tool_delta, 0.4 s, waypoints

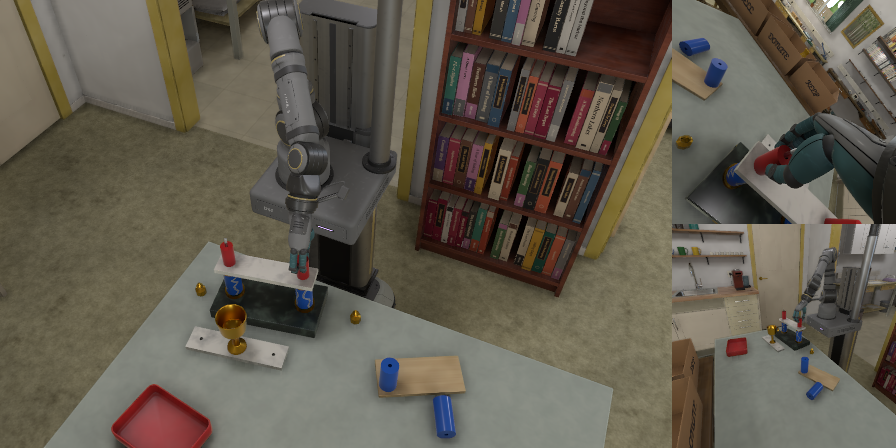R -67 979 814, 0 100 0, -23 0 -97, 20, tips 13 22 104, 18 54 105, 3 54 105. Base. Camera 1954, 0 73 69, 100 0 0

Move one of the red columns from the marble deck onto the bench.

R500500440500500500485t501508498i500495499m500497499
